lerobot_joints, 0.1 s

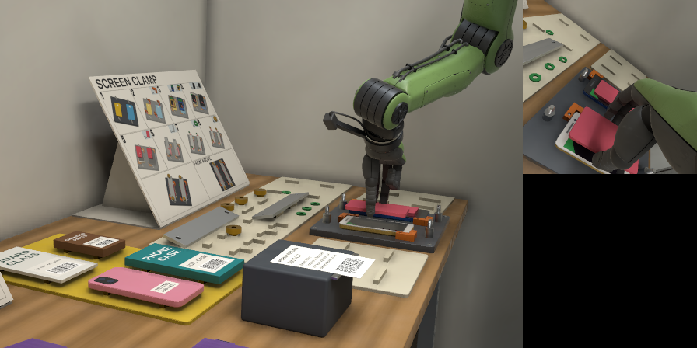R joints -28 20 104 -110 153, 129 -347 60, -2 -3 -100, -85 -52 3, 48, tips 15 13 125, 24 75 125, 7 76 125, -10 43 55. Torso joints 903. Base. Camera 996 448 345, -59 -78 -20, -80 60 4
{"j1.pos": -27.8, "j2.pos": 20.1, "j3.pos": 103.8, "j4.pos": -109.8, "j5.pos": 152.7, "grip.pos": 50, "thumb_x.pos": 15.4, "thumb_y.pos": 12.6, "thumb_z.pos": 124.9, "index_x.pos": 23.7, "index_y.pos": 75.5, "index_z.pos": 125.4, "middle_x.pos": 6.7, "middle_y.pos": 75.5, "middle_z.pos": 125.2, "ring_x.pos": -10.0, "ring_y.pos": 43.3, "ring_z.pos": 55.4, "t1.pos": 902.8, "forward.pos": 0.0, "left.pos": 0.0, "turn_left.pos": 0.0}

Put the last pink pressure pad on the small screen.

{"j1.pos": -27.7, "j2.pos": 20.0, "j3.pos": 103.3, "j4.pos": -109.3, "j5.pos": 152.6, "grip.pos": 34, "thumb_x.pos": 16.0, "thumb_y.pos": 22.5, "thumb_z.pos": 124.3, "index_x.pos": 23.9, "index_y.pos": 71.2, "index_z.pos": 124.3, "middle_x.pos": 6.5, "middle_y.pos": 70.4, "middle_z.pos": 124.1, "ring_x.pos": -9.9, "ring_y.pos": 43.3, "ring_z.pos": 55.3, "t1.pos": 902.8, "forward.pos": 0.0, "left.pos": 0.0, "turn_left.pos": 0.0}
